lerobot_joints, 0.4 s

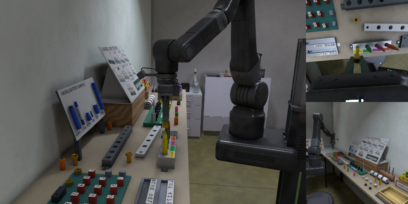R joints -61 25 96 0 59 47, 319 333 184, 0 0 -100, 25 -97 0, 18. Torso joints 443. Base. Camera 54 1136 437, 35 -91 -23, -93 -36 0
{"j1.pos": -61.0, "j2.pos": 24.5, "j3.pos": 96.4, "j4.pos": -0.1, "j5.pos": 59.2, "j6.pos": 46.8, "grip.pos": 16, "t1.pos": 443.0, "forward.pos": 0.0, "left.pos": 0.0, "turn_left.pos": 0.0}

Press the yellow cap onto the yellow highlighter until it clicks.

{"j1.pos": -60.7, "j2.pos": 24.4, "j3.pos": 96.6, "j4.pos": -0.1, "j5.pos": 59.1, "j6.pos": 46.5, "grip.pos": 0, "t1.pos": 443.0, "forward.pos": -0.1, "left.pos": 0.2, "turn_left.pos": 0.0}
